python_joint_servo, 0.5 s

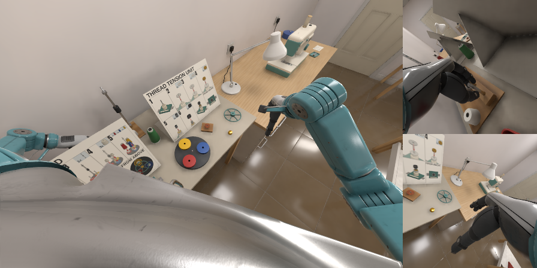R joints 43 24 -44 120 21 -105 51, 456 -123 1143, 0 0 -100, 100 0 0, 96, tips 15 -12 123, 21 106 124, 4 106 125. L joints -25 58 19 49 120 -74 -111, 207 609 933, 9 -9 -99, -72 69 -12, 20, tips 15 -29 124, 24 -64 126, 6 -64 125. Torso joints 489. Base. Head 17 58. Camera 89 21 1532, 51 16 -84, 30 -95 0
right.servo_j([0.755, 0.420, -0.761, 2.089, 0.372, -1.832, 0.887])
right.gripper.move(0.096)
right.move_thumb(0.015, -0.012, 0.123)
right.move_index(0.021, 0.106, 0.124)
right.move_middle(0.004, 0.106, 0.125)
left.servo_j([-0.431, 1.014, 0.340, 0.858, 2.093, -1.296, -1.935])
left.gripper.move(0.020)
left.move_thumb(0.015, -0.029, 0.124)
left.move_index(0.024, -0.064, 0.126)
left.move_middle(0.006, -0.064, 0.125)
torso.move(0.489)
base.move(0.000, 0.000, 0.000)
head.move(0.303, 1.004)

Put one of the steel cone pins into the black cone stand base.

left.servo_j([-0.326, 0.990, 0.275, 0.758, 2.060, -1.310, -1.988])
left.gripper.move(0.002)
left.move_thumb(0.016, -0.038, 0.124)
left.move_index(0.024, -0.053, 0.126)
left.move_middle(0.006, -0.054, 0.125)
